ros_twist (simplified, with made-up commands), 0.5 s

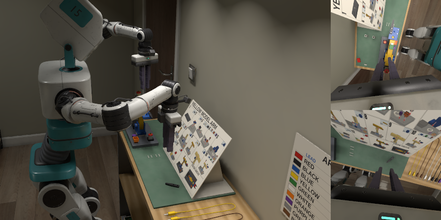R 423 -329 992, -1 0 -100, 12 -99 0, 28. L 427 85 1113, 1 1 -100, -95 -32 -1, 17. Base. Camera 29 -1506 1706, 28 87 -40, 96 -29 3

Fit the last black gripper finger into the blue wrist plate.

right_twist: {linear: {x: 0.026, y: -0.040, z: -0.190}, angular: {x: 0.00, y: 0.00, z: -1.04}}
right_gripper: {position: 0.028}
left_twist: {linear: {x: 0.006, y: 0.191, z: 0.052}, angular: {x: -0.03, y: 0.01, z: 0.44}}
left_gripper: {position: 0.017}
cmd_vel: {linear: {x: 0.000, y: 0.000}, angular: {z: 0.000}}
